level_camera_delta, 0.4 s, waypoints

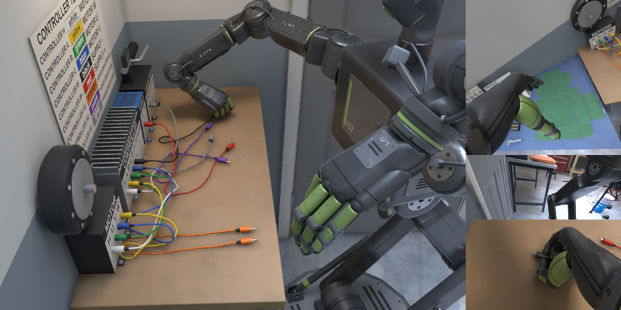R -53 771 1198, 20 91 37, 89 -1 -46, 2, tips 18 34 106, 18 57 107, 7 44 69, -9 40 62, -20 39 56. L 128 402 366, 0 100 0, 97 0 26, 96, tips 15 12 123, 21 -106 124, 4 -106 125, -13 -107 122, -28 -104 102. Base. Camera 1634, -1 63 78, 100 2 0

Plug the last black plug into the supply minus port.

R462447520501460508498t501510495i502489495m500500495r499501495l500500497 L500500500500500500500t500500500m500500500 B500500500
